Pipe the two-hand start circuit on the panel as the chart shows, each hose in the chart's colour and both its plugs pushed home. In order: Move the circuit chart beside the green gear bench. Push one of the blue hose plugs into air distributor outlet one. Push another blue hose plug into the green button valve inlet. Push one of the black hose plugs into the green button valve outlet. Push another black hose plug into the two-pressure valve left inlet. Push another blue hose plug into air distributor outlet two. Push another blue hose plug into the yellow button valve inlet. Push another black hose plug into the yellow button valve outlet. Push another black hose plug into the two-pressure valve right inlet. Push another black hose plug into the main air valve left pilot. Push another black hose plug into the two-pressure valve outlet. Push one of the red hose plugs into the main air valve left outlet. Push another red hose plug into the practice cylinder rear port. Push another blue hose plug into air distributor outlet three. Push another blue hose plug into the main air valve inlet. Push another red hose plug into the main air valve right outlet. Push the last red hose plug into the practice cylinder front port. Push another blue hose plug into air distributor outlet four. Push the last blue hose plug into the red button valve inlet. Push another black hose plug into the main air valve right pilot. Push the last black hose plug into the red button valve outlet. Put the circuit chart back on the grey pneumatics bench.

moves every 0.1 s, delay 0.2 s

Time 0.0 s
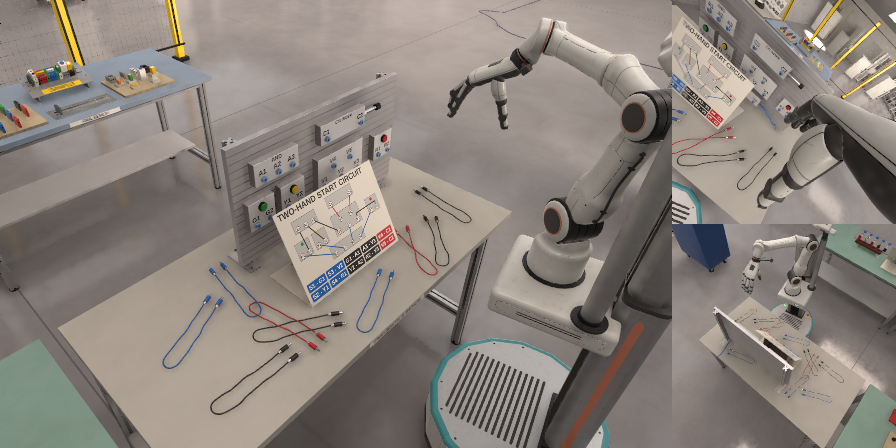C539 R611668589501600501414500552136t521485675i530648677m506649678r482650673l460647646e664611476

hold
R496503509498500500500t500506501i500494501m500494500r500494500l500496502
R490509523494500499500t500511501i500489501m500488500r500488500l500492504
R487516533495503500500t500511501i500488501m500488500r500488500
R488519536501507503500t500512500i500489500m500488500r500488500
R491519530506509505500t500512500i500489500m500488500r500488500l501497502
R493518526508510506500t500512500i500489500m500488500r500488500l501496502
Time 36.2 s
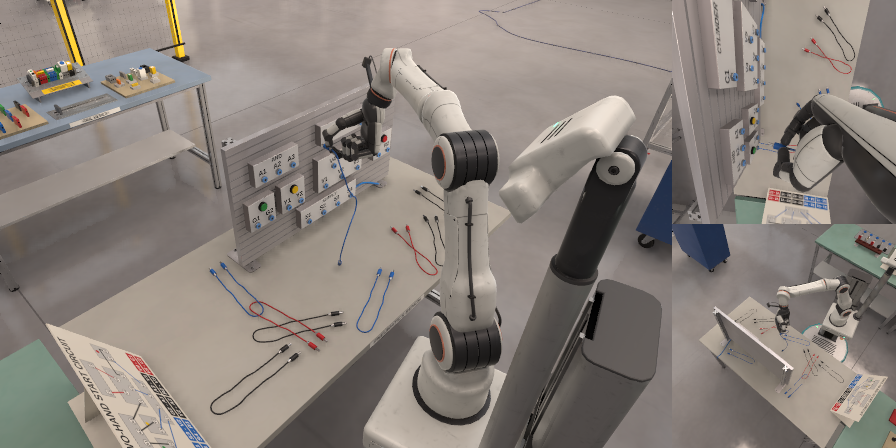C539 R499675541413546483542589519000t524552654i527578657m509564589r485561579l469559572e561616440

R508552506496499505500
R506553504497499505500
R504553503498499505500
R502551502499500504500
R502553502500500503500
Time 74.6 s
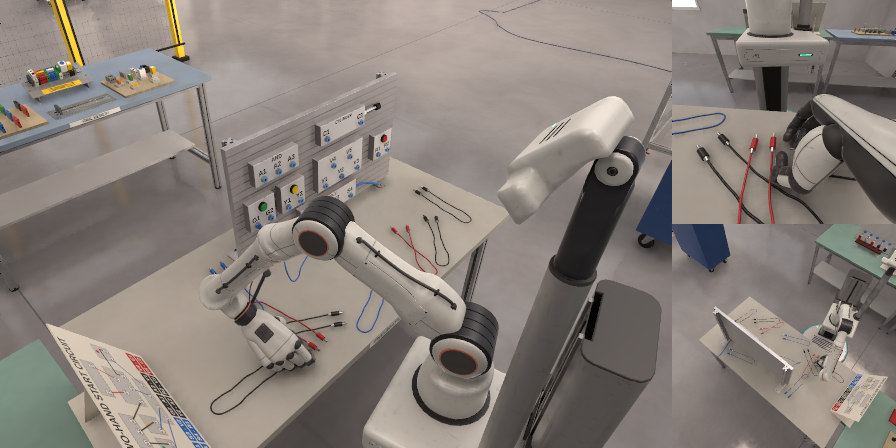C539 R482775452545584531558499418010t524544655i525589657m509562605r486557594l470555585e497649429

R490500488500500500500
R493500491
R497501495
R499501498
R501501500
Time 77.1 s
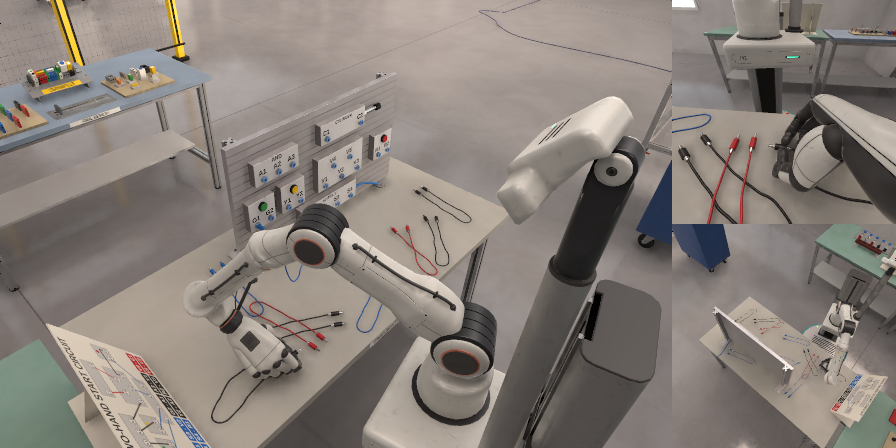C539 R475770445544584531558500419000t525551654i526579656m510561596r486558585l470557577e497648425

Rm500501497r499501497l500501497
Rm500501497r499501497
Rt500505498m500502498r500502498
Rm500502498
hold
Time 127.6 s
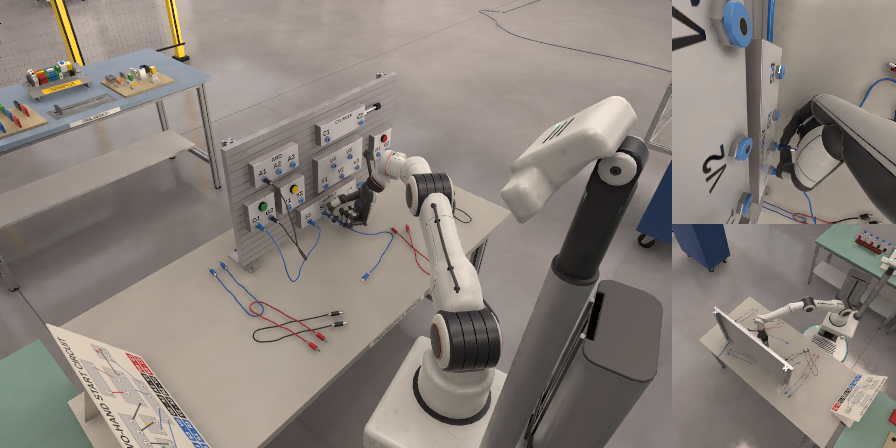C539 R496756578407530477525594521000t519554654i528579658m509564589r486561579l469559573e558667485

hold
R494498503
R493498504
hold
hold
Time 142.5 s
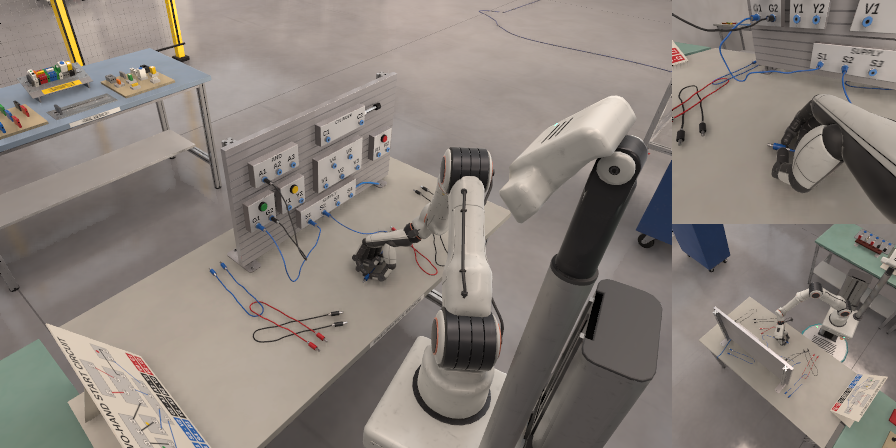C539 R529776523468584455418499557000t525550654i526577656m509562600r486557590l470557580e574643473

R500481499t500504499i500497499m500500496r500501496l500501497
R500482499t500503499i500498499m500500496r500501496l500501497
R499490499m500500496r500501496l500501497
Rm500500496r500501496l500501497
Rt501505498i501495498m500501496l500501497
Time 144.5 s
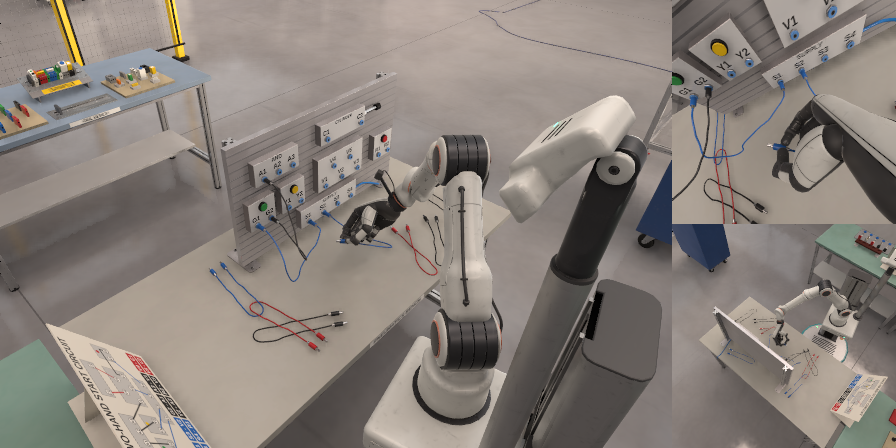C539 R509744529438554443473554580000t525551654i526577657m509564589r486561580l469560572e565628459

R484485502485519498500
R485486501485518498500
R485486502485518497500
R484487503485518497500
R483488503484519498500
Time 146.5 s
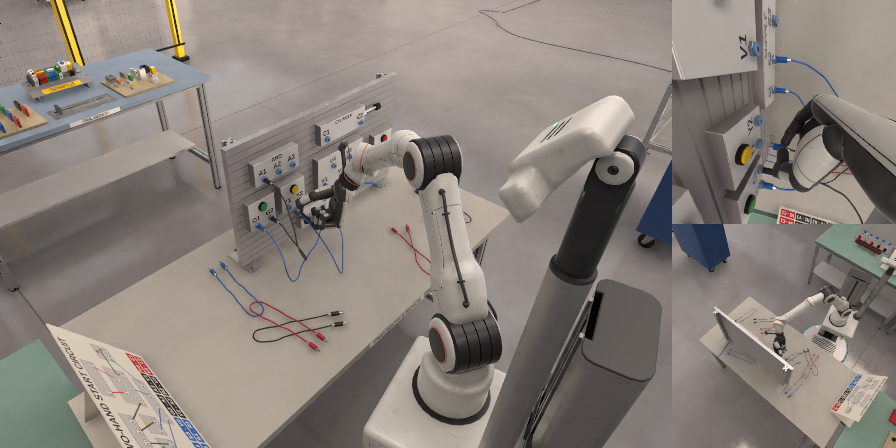C539 R474730544407532483529594518000t525551654i526578657m509564589r486561580l469560572e551628456

Rt501506497
hold
hold
hold
R499499501
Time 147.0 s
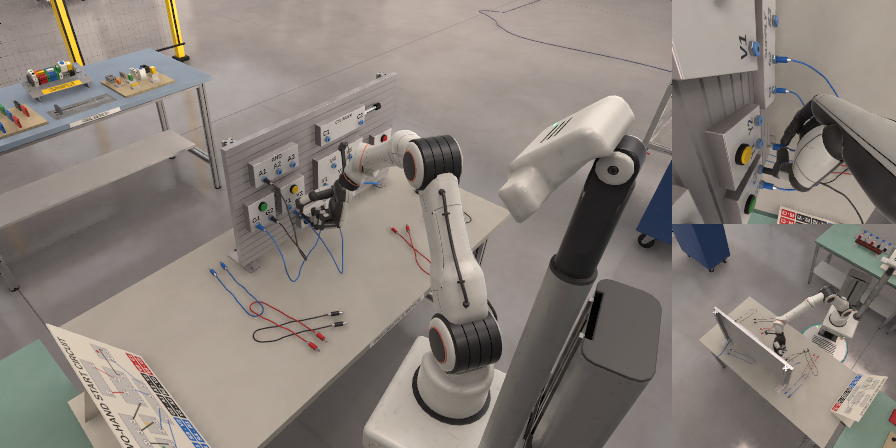C539 R474730544407532483529594519000t525551655i526578658m509564589r486561580l469560572e551628456

R498498502
R497498503
R498498503
R498499502
R498499501
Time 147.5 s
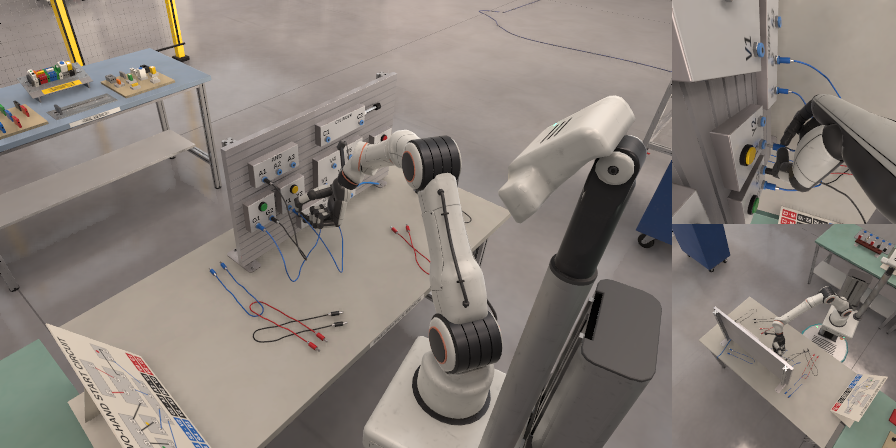C539 R473730545407532483529594519000t525551655i526578658m509564589r486561580l469560572e551629457

R498499501
R498498501500501500500
hold
hold
Ri501494497
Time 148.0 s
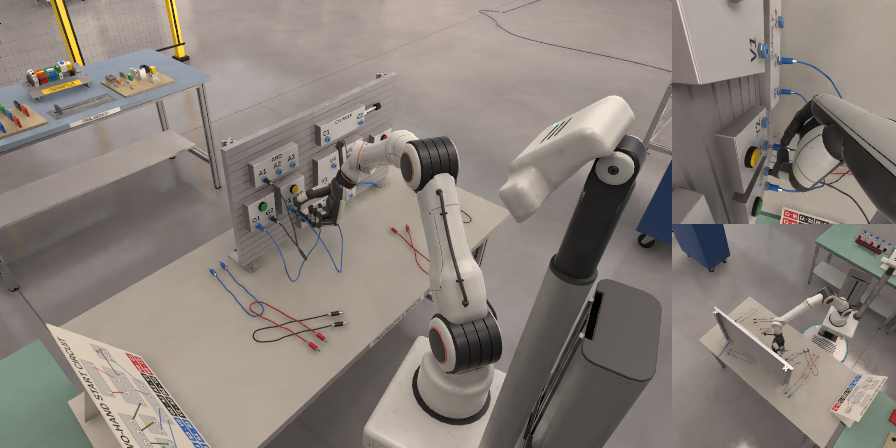C539 R472730546407532484529594518000t525551654i526578658m509564589r486561580l469560572e550630458

Ri500495497
Ri501494497
Ri500495498
Ri501495498
hold
Ri501494497
Rt502509496i502492496
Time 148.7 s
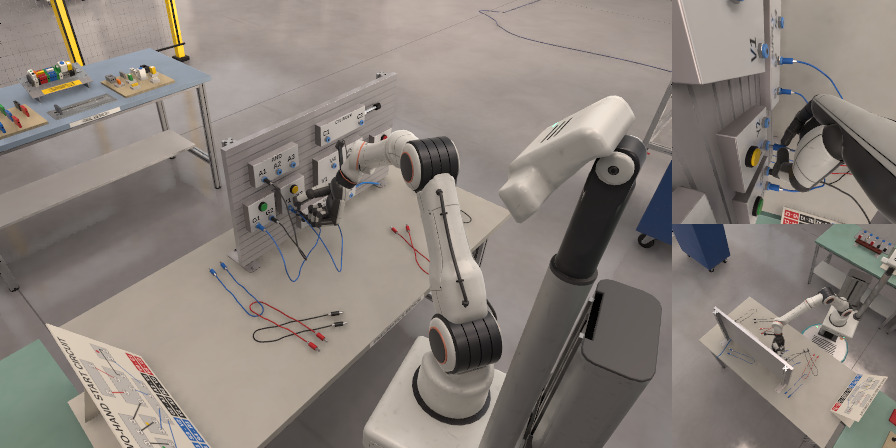C539 R472730547407532484529594518000t525551654i526578658m509564589r486561580l469560572e550630458

R499499499i502491495
R499499500t502510495
Rt502512494i501489494
Rt502514493i502487493
Rt503516492i503486492
R499499500t503518491i503484491
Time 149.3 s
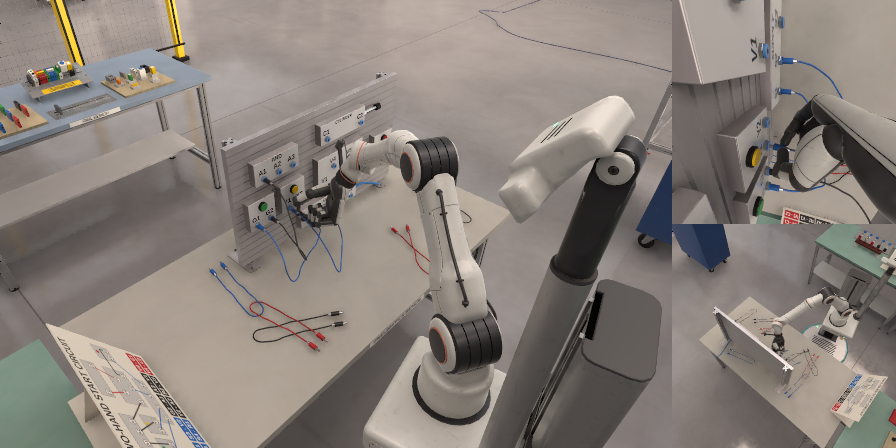C539 R471730547407532484529594518000t525551654i526578657m509564589r486561580l469560572e550630458

Rt503519490i503482490
R499499500t503520490i503481489
hold
R499498500t503520489
hold
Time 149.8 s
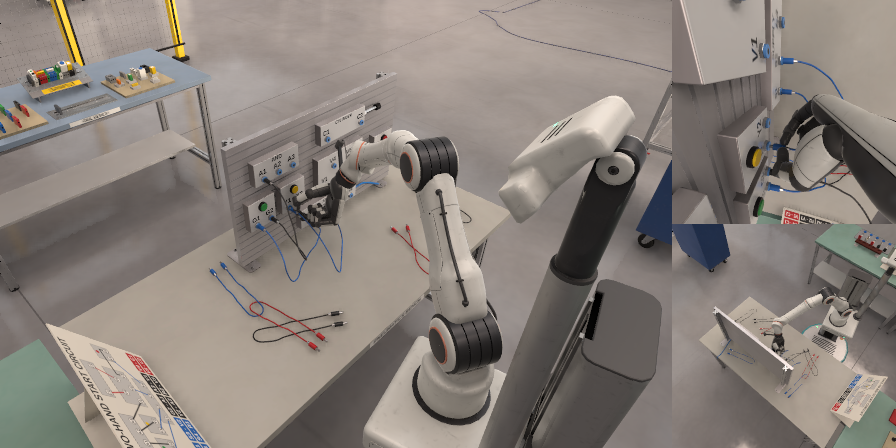C539 R471730547407532484529594518000t525552655i528578658m509564589r486561580l469560572e550630458

R499499500
hold
R497499501
R494499503
R493499505
R492499506
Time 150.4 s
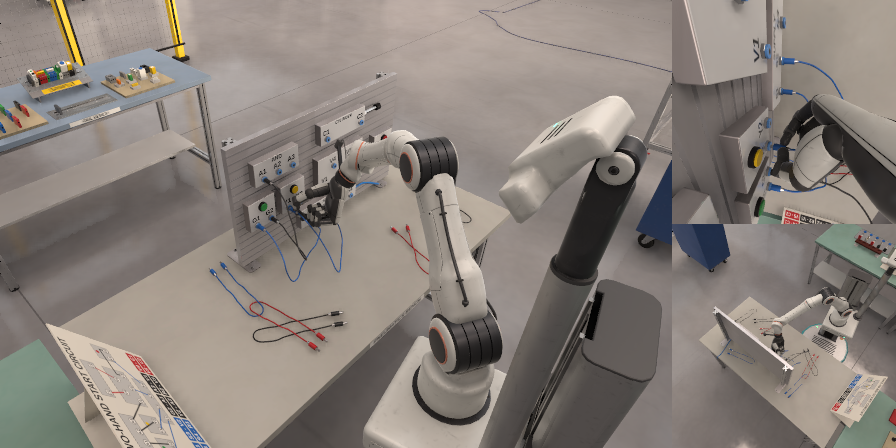C539 R471730547407532484529594518000t524552655i527578658m509564589r486561580l469560572e549631459

hold
hold
R499499500t507519490
R501499497
hold
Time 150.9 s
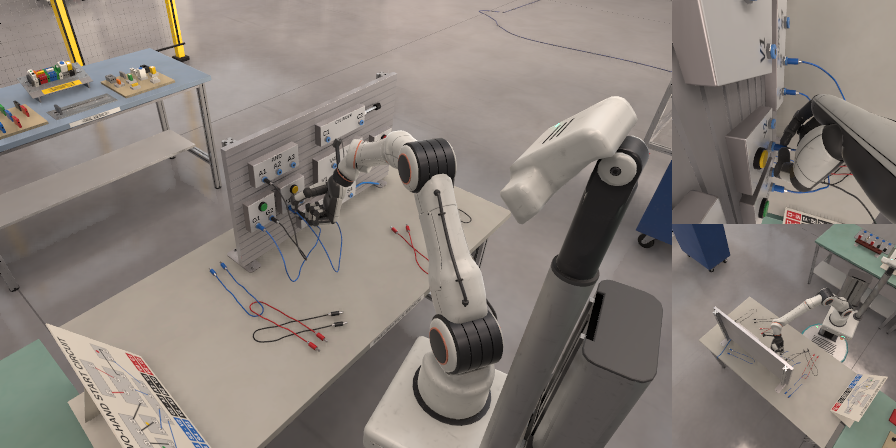C539 R469730549407532484529594518000t523552654i527578658m509564589r486561580l469560572e549631460

hold
Rt505518490i502482489
Rt505517491i502483490
Rt503511495i500488494m500500499r500500499
Rt500504498i499495497m500500499
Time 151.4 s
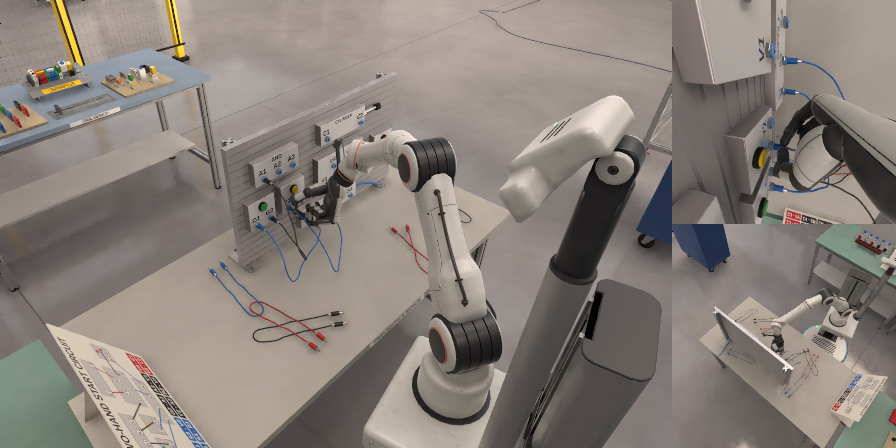C539 R470730548407532484529594518000t525552654i528578658m509564589r486561580l469560572e549631459

R501499499t499500500i499500500m500500501r499500500
Rt500499500i500502500m500500501r500500501
Rt500498500i500503500r500500501
Rt500497500i500503500r501500500
R500499499t500494500i500507499m500499502r500499502l500499502
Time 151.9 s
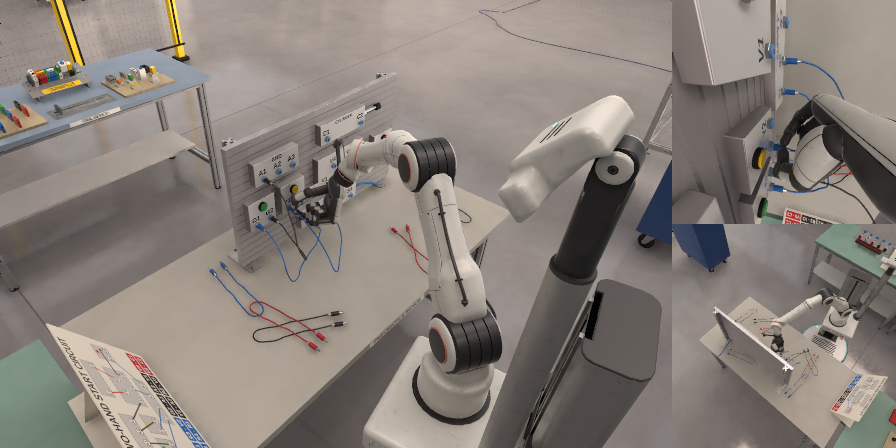C539 R470730548407532484529594518000t524551655i527579658m509564589r486561580l469560572e549631459

Rt501492500i499509499m500499507r500497504
Rt500495500i498507499m500497511r500496506l501497507
Rt500499500m500498511r500498508l500498504
Rm499500508l501498507
Rm499501505r500499504l501499506
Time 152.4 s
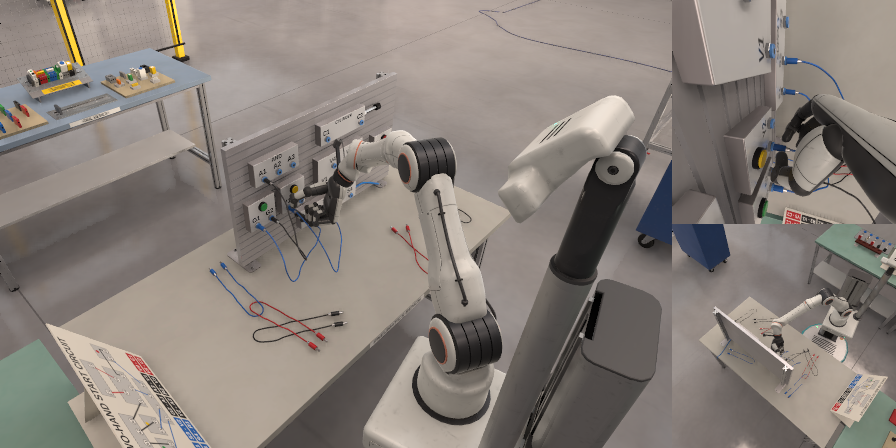C539 R470730548407532484529594518011t524543655i525589657m509562598r486557585l469557577e549631459

Rr500500503
Rm500500502r500500503
Rl500500501
Rr499500502l500500501
hold
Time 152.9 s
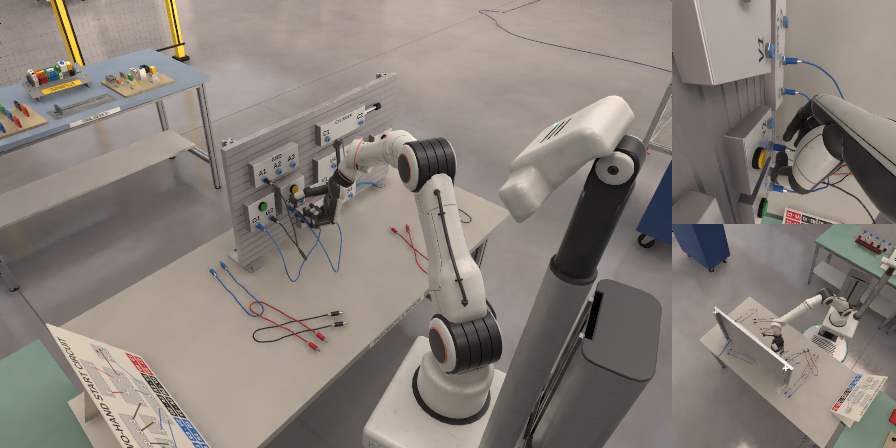C539 R470730548407532484529594518011t524544655i525590657m509562605r486557592l470556584e549631459

hold
R503498499
R509496502
R517493505
R524492501
R528493494501498499500
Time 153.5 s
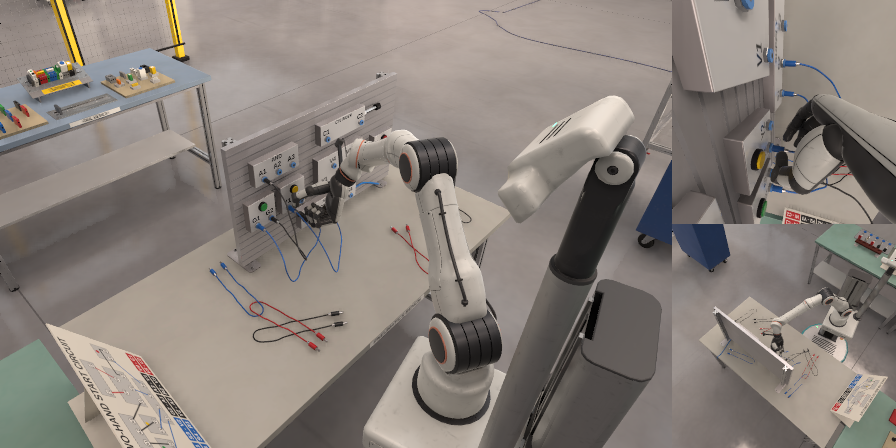C539 R472729549407532484529594518010t524544655i525590657m509562605r486557593l470556585e550631459

R523490485506494492500
R516485481512490484500
R510479481516487480500
R510478484519486479500
R509477488521486479500
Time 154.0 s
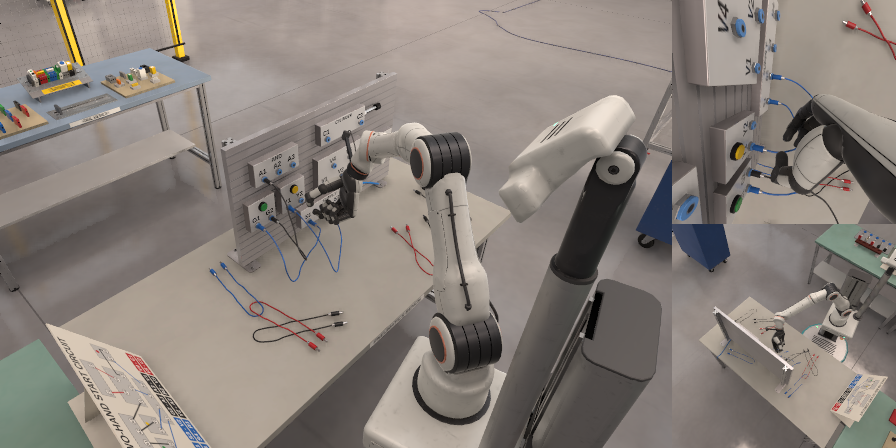C539 R485723543417551479542583536010t524544655i525590657m509562605r486557593l470556585e553622448

R508477489522485481500
R505478491523484484500
R501481491523484486500
R497484490524482489500
R495489488524481491500
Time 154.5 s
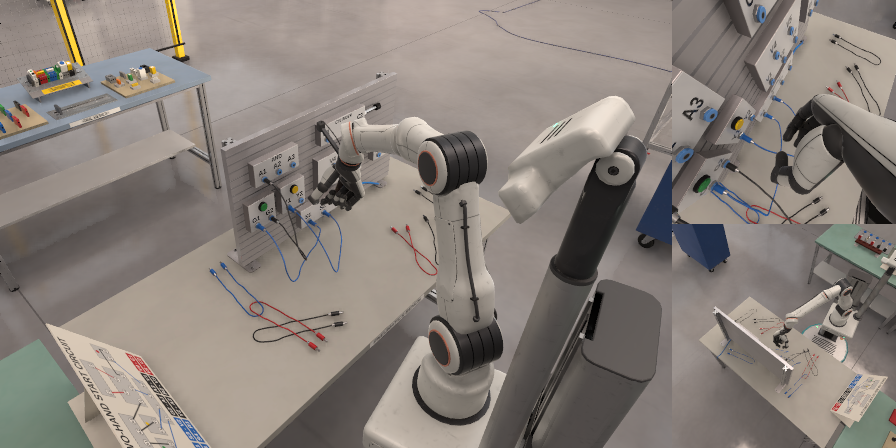C539 R490714539441580486548549573010t524544655i525590657m509562605r486557593l470556585e554614433

R494494485524481494500
R493496484523481497500
R495498485518484498500
R497499487513487499500
R498500489510490500500
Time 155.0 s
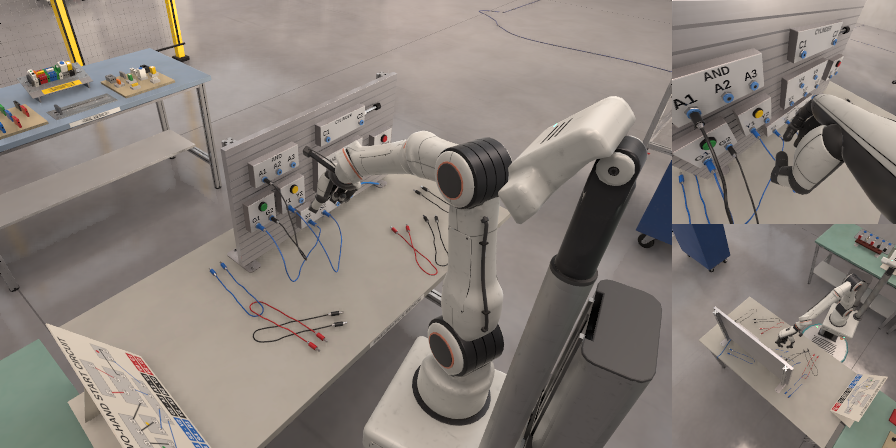C539 R488711532454589506519503598010t524544655i525590657m509562605r486557593l470556585e560608414

R499500491508492501500
R500499493507493501500
R500499494506494500500
R500500492505494500500
R500500492505495500500
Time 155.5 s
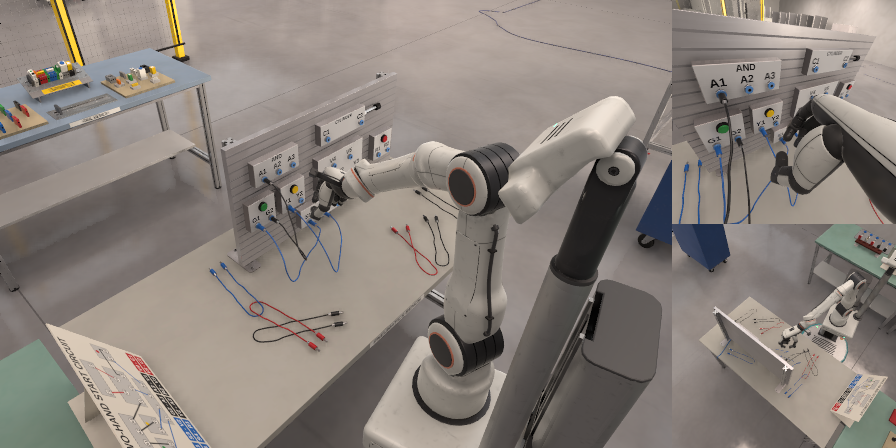C539 R487710529453587512503488599010t524544655i525590657m509562605r486557593l470556585e563607410

R500498493506495501500
R500498492506494500500
R501498491507493500500
R501497491507492500500
R502496488509491500500
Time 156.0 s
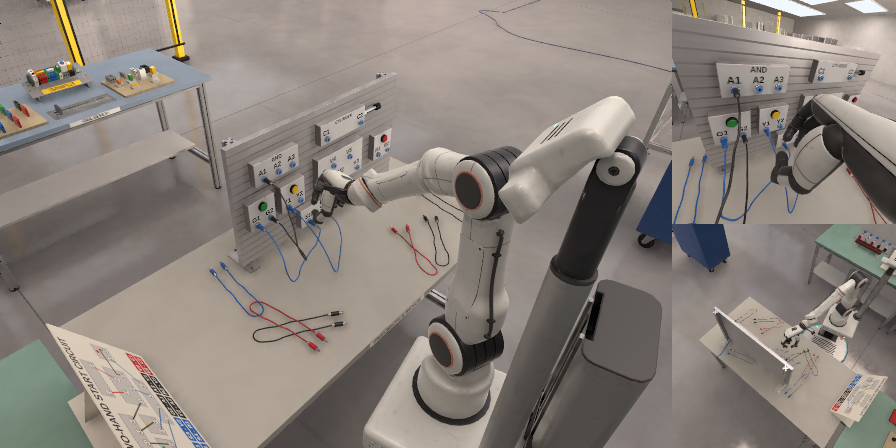C539 R487709525452586516493478597010t524544655i525590657m509562605r486557593l470556585e565607407

R502494485511488500500
R501491479515483499500
R500489473517479497500
R498489467517475496500
R496491465515474495500
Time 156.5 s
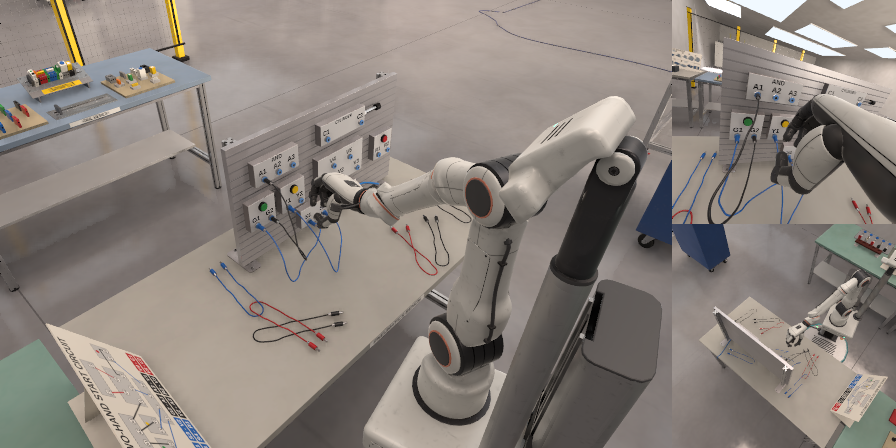C539 R488705515449582524466454582010t524544655i525590657m509562605r486557593l470556585e569607399

R493495464513473493500
R491499464510472490500
R490504464508471488500
R491508465506471488500
R491513465504471486500
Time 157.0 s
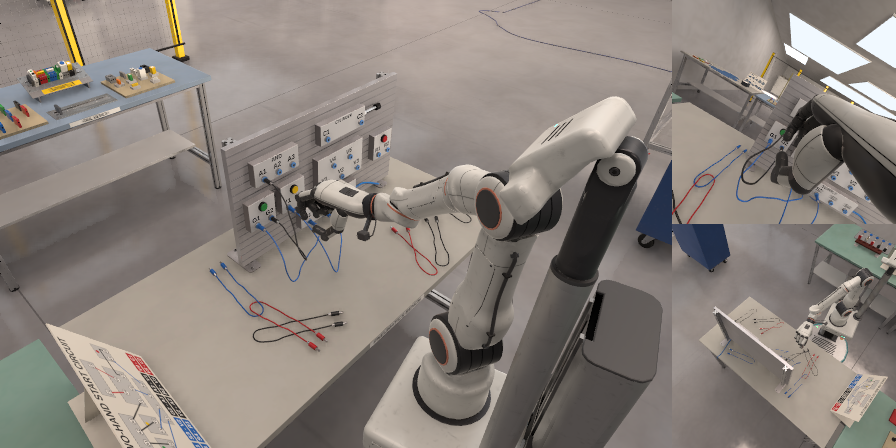C539 R484703495451585519426448542010t524544655i525590657m509562605r486557593l470556585e570607394

R491515466503472485500
R491518469502473484500
R492519470502472484500
R492521472501472484500
R491522473501473484500
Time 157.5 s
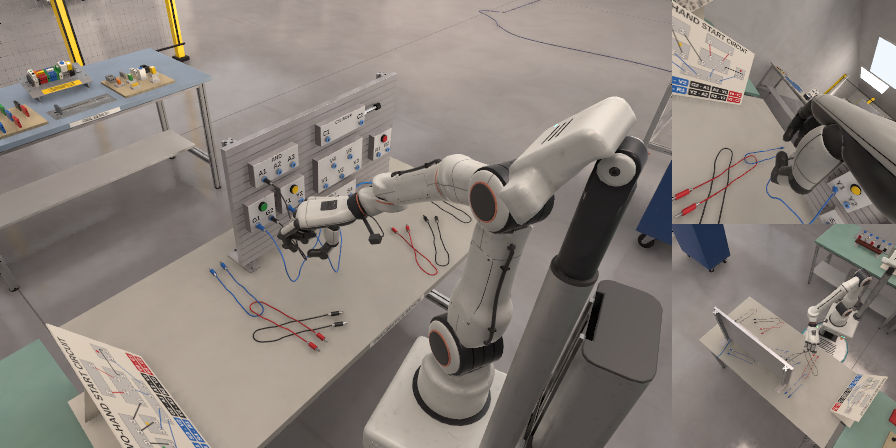C539 R481712478468595506405468498010t524544655i525590657m509562605r486557593l470556585e569607399

R491524474501473484500
R491525475501473484500
R492526476500473484500
R493527478500473485500
R495528481499473486500
